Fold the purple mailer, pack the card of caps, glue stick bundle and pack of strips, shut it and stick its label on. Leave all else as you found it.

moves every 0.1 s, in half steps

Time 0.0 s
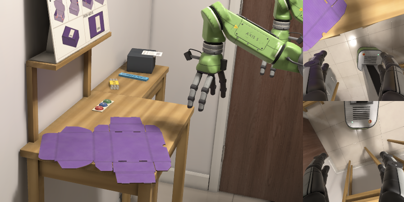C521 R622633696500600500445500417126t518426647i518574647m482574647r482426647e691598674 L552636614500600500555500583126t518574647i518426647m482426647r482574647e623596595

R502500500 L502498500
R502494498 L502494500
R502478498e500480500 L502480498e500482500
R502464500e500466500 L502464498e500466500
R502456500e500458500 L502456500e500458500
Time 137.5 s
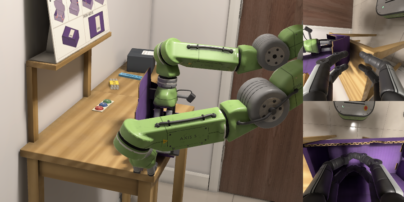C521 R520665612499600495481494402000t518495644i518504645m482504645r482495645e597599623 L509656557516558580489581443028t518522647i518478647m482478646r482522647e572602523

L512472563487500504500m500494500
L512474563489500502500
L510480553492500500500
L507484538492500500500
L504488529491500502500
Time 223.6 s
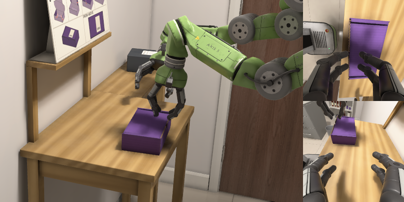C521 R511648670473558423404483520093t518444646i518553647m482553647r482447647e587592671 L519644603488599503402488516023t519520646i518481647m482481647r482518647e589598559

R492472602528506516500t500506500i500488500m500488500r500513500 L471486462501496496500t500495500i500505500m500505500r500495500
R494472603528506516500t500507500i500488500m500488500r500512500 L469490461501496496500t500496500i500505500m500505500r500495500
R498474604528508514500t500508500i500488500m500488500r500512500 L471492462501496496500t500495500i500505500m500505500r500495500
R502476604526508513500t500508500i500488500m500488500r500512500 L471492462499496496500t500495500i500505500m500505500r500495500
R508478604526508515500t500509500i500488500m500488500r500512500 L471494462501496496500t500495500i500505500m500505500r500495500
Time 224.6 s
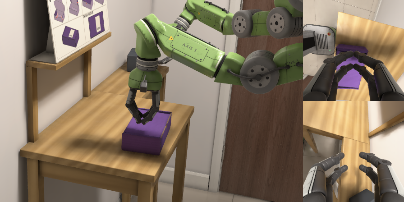C521 R515637727442573464419445519034t518472646i518522647m482522647r482477647e592591685 L502641583497600505400497508000t519507646i518493647m482493647r482506647e577595559

R542490598527516519500t500502500i500496499m500496499r500505499 L469496459501496496500t500486493i500521489m500522488r500478488
R547492595526518521500t500507497i500485495m500485495r500516495 L469496459501494496500t500484492i500523488m500523487r500476487
R549494593526518521500t500503500i500499500m500499500r500501500 L471496462501494496500t500492497i500513495m500513494r500487494
R551494592526516521500t500507499i500494498m500494498r500506498 L471494462501496496500t500498499i500504499m500504498r500496498
R551494592526516521500t500512497i500487495m500487495r500513495 L471496460499496496500t500499499i500503498
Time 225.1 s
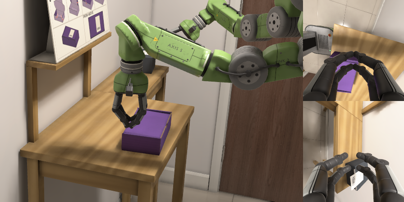C521 R527635754425566490434427514017t518481645i518514645m482514645r482486645e600595688 L493640573502600506400502504000t519506646i518494646m482493646r482505646e568592557

R551496592526518521500t500500501i500505502m500505502r500495502 L471496460499496496500i500503498m500504498r500496498
R553496592526518521500i500509503m500509503r500491503 L469496461501496496500
R550494587524518521500 L472496464501496496500r500496498
R532496553516512513500 L485496475
L496498489
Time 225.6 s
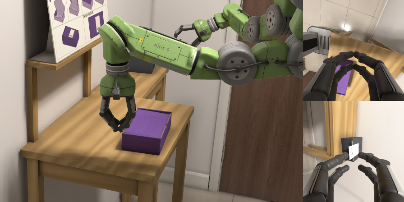C521 R537634775416553510447415507023t518480647i518519647m482519647r482481646e606597693 L487639565505600506400505501000t519507646i518494646m482493646r482506646e560589555

Lm500504498
hold
R500498498
Lr500496498
L502498498
hold
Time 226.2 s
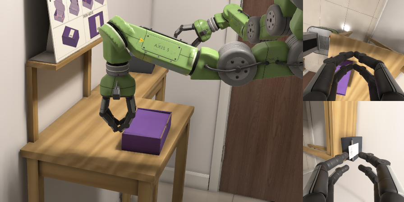C521 R537634775416553511447415507024t518480647i518520647m482520647r482480646e606598693 L487639565505600506400505501000t519507646i518494646m482493646r482506646e560589555

hold
Lt500498499
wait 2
R492518500503500515500
R481538502505500527500 Lm500503498r500497498
R479548504504500533500
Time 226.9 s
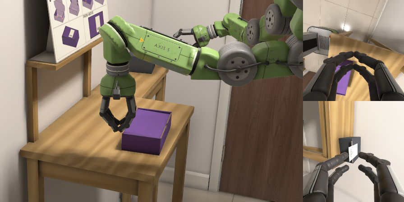C521 R534639775410542511459409506024t518480647i518520647m482520647r482480647e606600693 L487639564505600506400505501000t519507646i518494646m482493646r482506646e560589555

R476544508506500534500
R472544507506500534500
R464542505504502529500
R454530507502502521500
R450516507502502511500
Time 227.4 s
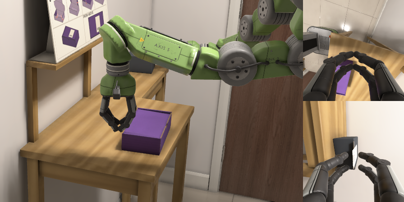C521 R523649778402517512483402503024t518480647i518520647m482520647r482480647e602599705 L487639565505600506400505501000t519507646i518494646m482493646r482506645e560589555

R467504504
R488500498
hold
Rt500503500i500497500m500497500r500503500 L503498496
Rt500505500i500495500m500495500r500505500
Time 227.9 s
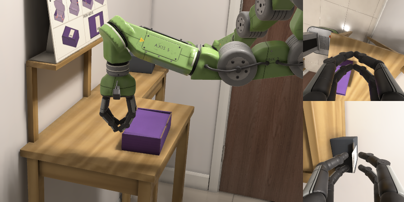C521 R521650778402517513483401503022t518481647i518519647m482519647r482481647e599596708 L487639564505600506400505501000t519507646i518494646m482493645r482506645e560589555

Rt500505500i500495500m500495500
Rt500505500i500495500m500495500r500505500
Rt500505500i500495500m500495500r500505500
Rt500505500i500495500m500495500r500505500
Rt500505500i500495500m500495500r500505500
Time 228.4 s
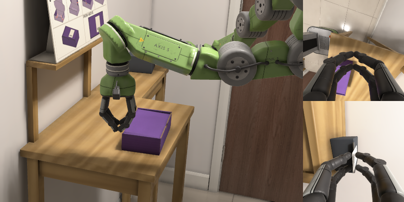C521 R520650778402517513483402503006t518489647i518511647m482511647r482489647e599596708 L487639564505600506400505501000t519507646i518494646m482493645r482506645e560589555

Rt500505500i500495500m500495500r500505500
Rt500505500i500495500m500495500r500505500
Rt500504500i500495500m500495500r500505500
R505496497t500504498i500493497m500493497r500507497
R517490495500500498500t500512493i500481490m500481490r500518490
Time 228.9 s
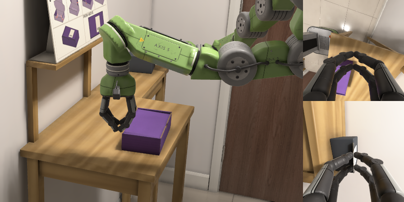C521 R521649778402517513483402502000t518493647i518507647m482507647r482493647e600596708 L487639564505600506400505501000t519507646i518494646m482493645r482506645e560589555

R530482494t500520487i500471481m500471481r500528481
R540474492498500498500t500522487i500471481m500470480r500530480
R534464492500500498500m500471481r500529482
R528462493500500498500t500520488r500528482
R522466494m500472482
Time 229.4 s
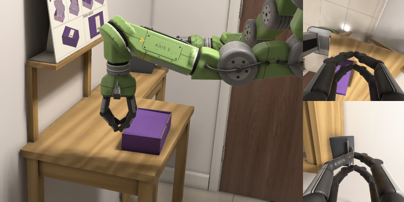C521 R529642777403520513480402503000t518495645i518506646m482505645r482495645e605601699 L487639564505600506400505501000t519507646i518494646m482493645r482506645e560589555

R513478496500498498500
R505492497
hold
R501498496500500502500
hold
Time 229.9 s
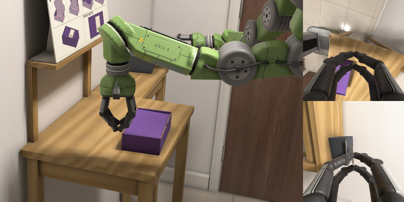C521 R530640777403521512479402503000t518495645i518506646m482505646r482495645e606602698 L487639565505600506400505501000t519507646i518494646m482493645r482506645e560589555

R498498491500500500500
R479494459500500492500
R458490425497500485500
R447486408497502483500
R447486406497502483500e496508418 Le498502500
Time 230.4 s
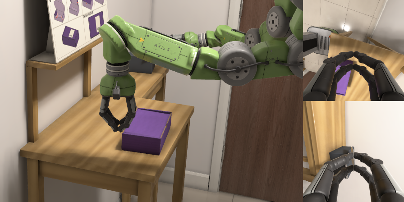C521 R521639762406532513469405505000t518495645i518506646m482505645r482495645e605606684 L487639564505600506400505501000t519507646i518494646m482493645r482506645e560589555

R447486406497502483500
R449488408497500483500
R449490408497500483500
R448488410497500483500
R447488408497500483500
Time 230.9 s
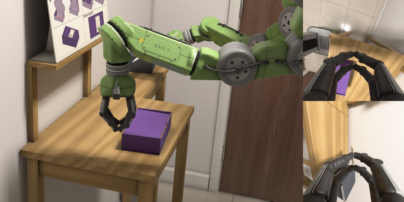C521 R507637737413547513453412508000t518495645i518506646m482505645r482495645e605606666 L487639564505600505400505501000t519507646i518494646m482493645r482506645e560589555

R449488407497502483500
R449488407497502483500
R451490407495500483500
R451490407495500483500
R453490405497500483500
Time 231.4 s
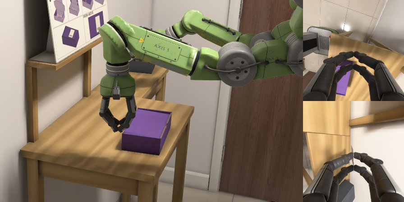C521 R493634712422561513440421511000t518495645i518506646m482505645r482495645e605603658 L487639564505600506400505501000t519507646i518494646m482493645r482506645e560589555

R456490404497500485500
R458492404497500485500
R462492403497500485500
R464490401496500487500
R471492399496500489500
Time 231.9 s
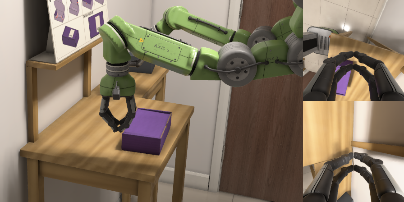C521 R483633685431571513430430513000t518495645i518506646m482505645r482495645e600599655 L487639564505600506400505501000t519507646i518494646m482493645r482506645e560589555

R475492397498500491500
R483496397499500494500
R492496396499500496500
R504498395
R514500397500500502500
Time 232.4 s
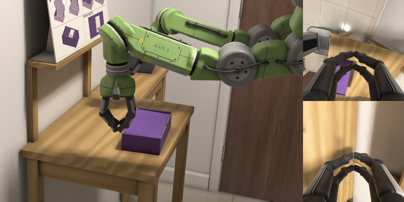C521 R480632657434574513427433514000t518495645i518506646m482505645r482495645e598597650 L487639564505600506400505501000t519507646i518494646m482493645r482506645e560589555

R524504399500500508500
R534508401502498511500
R545512405501498515500
R556514411502500519500
R567518419504500523500
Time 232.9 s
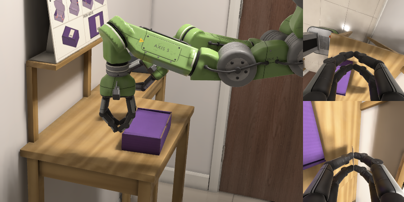C521 R491635632425564515437423512000t518495645i518506646m482505645r482495645e609601648 L487639564505600506400505501000t519507646i518494646m482493645r482506645e560589555

R572520424505498525500
R577524429505498527500
R578526432504500529500
R580528432504500529500
R575524437505500527500
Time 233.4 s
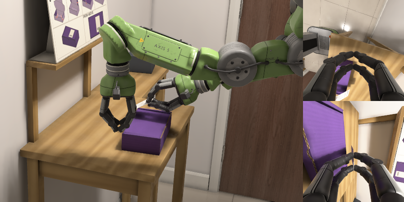C521 R512640613411542517458409508000t518495645i518506646m482505645r482495645e622606656 L487639564505600506400505501000t519507646i518494646m482493645r482506645e560589555

R546514462503500517500
R516506489501500506500
R502502500
hold
hold
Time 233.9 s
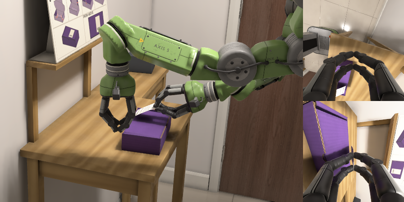C521 R515642610409538517463407507000t518495645i518506646m482505645r482495645e622607657 L487639564505600506400505501000t519507646i518494646m482493645r482506645e560589555

hold
R502498502
hold
R502500502
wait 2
R502498500
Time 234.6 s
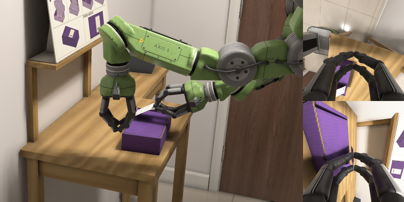C521 R515642610409538517463407508000t518495645i518506646m482505645r482495645e622607657 L487639564505600506400505501000t519507646i518494646m482493645r482506645e560589555

R502500500 L506500522499504496500
R502504500500500498500 L513502558496508489500
R502510500 L518504587495512485500
R502510502499500496500 L522504596493514484500
R502510502 L522506596493514484500
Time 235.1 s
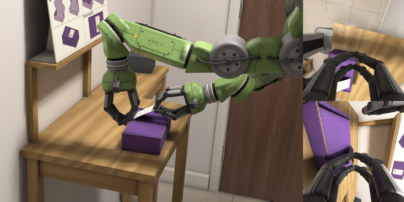C521 R515643610410540517461408508000t518495645i518506646m482505645r482495645e622607657 L490640580515599501402515509000t519507646i518494646m482493645r482506645e556585562

R502508500499500496500 L523506592495514483500
R502510498 L525508590495512483500
R502510498499500496500 L529512589497508485500
R502510498 L534518588496506487500
R502510500499500496500 L537524585498504487500
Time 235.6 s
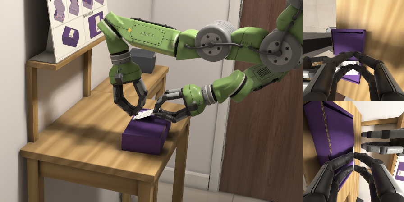C521 R515646610411543517458410508000t518495645i518506646m482505645r482495645e622607657 L497644604530595494406530517000t519507646i518494646m482493645r482506645e549579576

R502508500 L532526563500500492500
L519526528e499516514
Re498498498 L510524502e502526500
L507524495502500500500
L505520497
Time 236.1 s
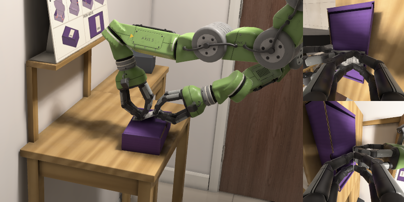C521 R515647610412544517457410509000t518495645i518506646m482505645r482495645e622607656 L502651613533594493408534517000t519507646i518494646m482493645r482506645e549583580

L505520497
L507522497t500492496i500515492m500515493r500485493
L511526498t500485492i500527484m500526485r500476486
L513528496t500483491i500532481m500531481r500472483
Li500532481m500532481
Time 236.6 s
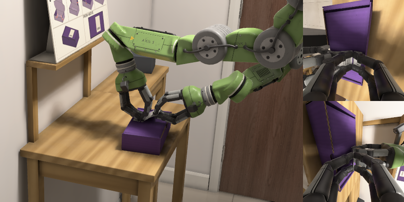C521 R516648610412544517457410509000t518495645i518506646m482505646r482495645e621607656 L502652613532595494407533518000t519501643i518492646m482492645r482502643e548584580

hold
Lt500506504i500501501m500499501r500505503
Lt500503504i500503501m500502501r500503503
Li500499501m500503501r500502503
Lt500501501i500510496m500510496r500496499
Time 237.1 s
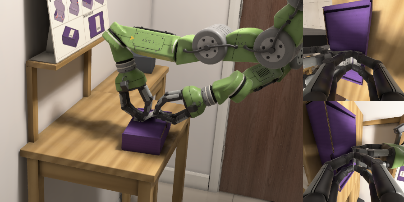C521 R516648610412544517457410509000t518495645i518506646m482505646r482495645e621607656 L501652613532595494407533518000t519501644i518491647m482491647r482502644e548584580

R498498498 Lt500492495i500523488m500522488r500483491
Lt500485491i500534480m500533480r500473483
Li500533481m500532481r500474484
Lt499489495i500527486m500526486r500480489
Lt500493497i500521490m500520490r500486493
Rt500515492i500478488m500478488r500521488 Lt500498500i500514495m500514495r500492497
R500496498500500498500t500505498i500492497m500492497r500508497 Lt500500501i500510497m500509497r500496499
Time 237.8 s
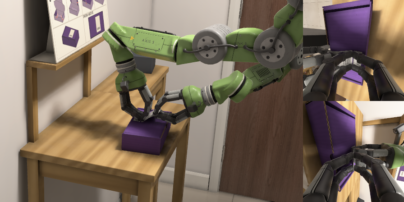C521 R515647610412544517457410509000t518495645i518506646m482505646r482495645e621607656 L502652613532594494407533518000t519501643i518492646m482492646r482501644e548584580

R500492498t500499500i500501500m500501500r500499500
R500490498499500496500t500499500i500501500m500501500r500499500
R502492498499498494500t500499499i500502499m500502499r500499499
R505494497498498489500t500499499i500502499m500502499r500499499
R507496497495500483500t500495499i500506500m500506500r500495499
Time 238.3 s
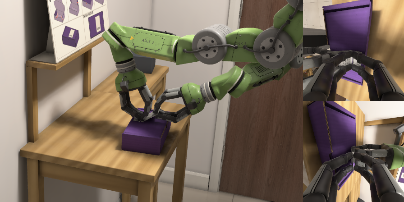C521 R516646610414549516452413509001t518491646i518508645m482507645r482491646e621606656 L502652613532594494407533518000t519501643i518491646m482491646r482501644e548584580

R509498496496500479500t500494500i500507501m500507501r500494500
R509500496496500479500t500495499r500494499
R513500496496500481500t501497499 Li500511496m500511496
R515498497495500483500r500498499 Lt500499500i500513495m500512495r500494498
R515498497497500483500 Lt500500501i500512496m500512496r500497499
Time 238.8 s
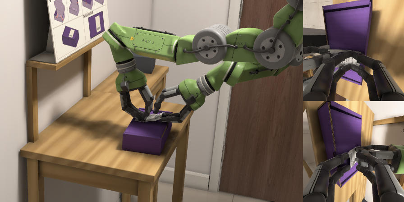C521 R517647610424563514438423512016t518482647i518514646m482514646r482483646e620604654 L502652613533594494407533518000t519500643i518490647m482489647r482500644e548584580

R515500495497500483500t500503499i500496499m500496499r500504499 Li500514495m500513495r500496498
R515498495t500509497i500489496m500490496r500511496 Lt500499500i500515494m500515494r500494497
Rt500513495i500483493m500483493r500517493 Li500517493m500516493r500493497
Rt500509496i500489495m500489495r500511494 Lt500498500i500518493m500518493r500492497
Rt500505498i500496499m500494498r500506497 Lt500497499i500519492m500519492r500491496
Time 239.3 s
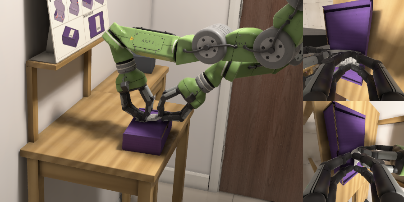C521 R519648609429569513433427513000t518489645i518504643m482507644r482491645e620603654 L502652613533594493408534518000t519500643i518489647m482489647r482500644e548583580

R507496497500500498500t500502500i500501501m500497500r500502499 Lt500496498i500521491m500520491r500490495
Rt500501500i500503502m500499500r500499500 Lt500495498i500522490m500522490r500489494
Rt500499501m500500501r500498501 Lt500494497i500523489m500523489r500488493
Ri500503501r500497500 Li500524489m500524489r500486493
R504498499500500498500t500498501i500504502m500501501r500497501 Lt500493496i500525488m500525488r500485492
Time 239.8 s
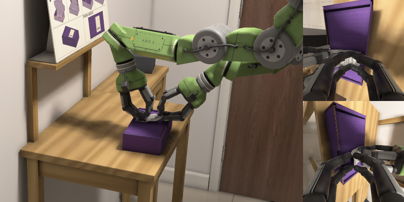C521 R519647609429569513432428513002t518488646i518507644m482508645r482490646e620603653 L502652613533594493408534518000t519500643i518490647m482489647r482500644e548583580

R506500499498500491500t501500500i500502502r500501500 Lt500492496i500526487m500526487r500484491
R506502499497500485500t500498500i500505501m500505501r500498500 Lt500491495i500527486m500527486r500483490
Rt500497500i500506501m500507501r500497501 Lt500490495i500528485m500528486r500482489
Li500529485m500529485r500481489
Lt500489494i500530484m500530484r500480488
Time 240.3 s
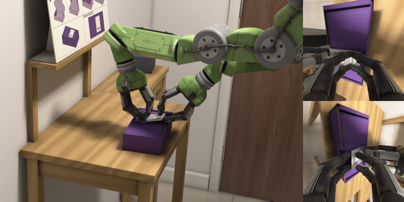C521 R521648609434574512427433514012t518485646i518513646m482514646r482486647e619602653 L502652613533594494408534518000t519500643i518490646m482490646r482500644e548584580

Lt500488494i500531483m500531483r500479487
Rr500499500 Lt500487493i500532482m500532482r500478486
Lt500486492i500533481m500533481r500477485
Li500534480m500534480r500476484
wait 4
R496502499
hold
hold
R498502500
hold
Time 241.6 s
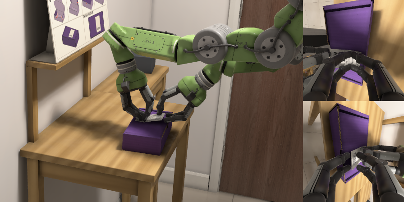C521 R520648609434574512427433514014t518485646i518515647m482515647r482485647e619602652 L502652613533594494408534518000t519500643i518491646m482490646r482499643e548584580

R502500500t500497500i500503500m500503500r500497500 L507520495500500502500m500533481r500477485
R527488495501500506500 L507498495503500515500t500494496i500524487m500524487r500486491
R552478494502498513500i500503500 L509474494505500527500t500509501i500504496m500505496r500506499
R566476507503494507500 L514474492508500534500t500519503i500490500m500490500r500519503
R569480524500488498500e545496554 L518488489508500534500t500518503i500487501m500488501r500519503e543524480
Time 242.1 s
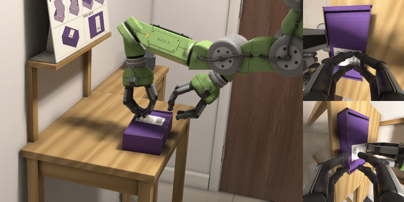C521 R531644610430571511430430511020t518482647i518518647m482518647r482482647e624601660 L504649612514599497403515519008t519513645i518489645m482488645r482510645e559589575

R567484533502486492500 L521504484506500534500m500488502r500515503
R559486534500486492500 L517508485506500532500
R535492521 L510514490504500519500
R511498508500498498500e510492510 L503520496e514528492
L500524500
